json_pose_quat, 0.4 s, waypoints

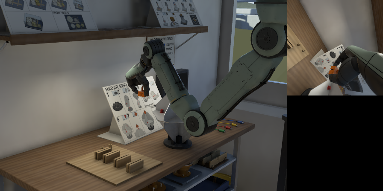R 348 -576 282, -36 -31 -88, 63 -77 2, 17, tips 20 31 148, 21 80 150, 8 54 76, -13 52 68. Base. Camera 745 990 651, -25 -94 -23, -97 25 2
{"arm": {"position": [0.348, -0.576, 0.282], "rotation": [0.089, 0.914, 0.324, -0.228], "gripper": 0.017, "thumb": [0.020, 0.031, 0.148], "index": [0.021, 0.080, 0.150], "middle": [0.008, 0.054, 0.076], "ring": [-0.013, 0.052, 0.068]}, "base": [0.000, 0.000, 0.000]}

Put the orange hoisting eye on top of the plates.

{"arm": {"position": [0.258, -0.595, 0.322], "rotation": [0.091, 0.912, 0.327, -0.230], "gripper": 0.002, "thumb": [0.023, 0.049, 0.143], "index": [0.023, 0.062, 0.144]}}
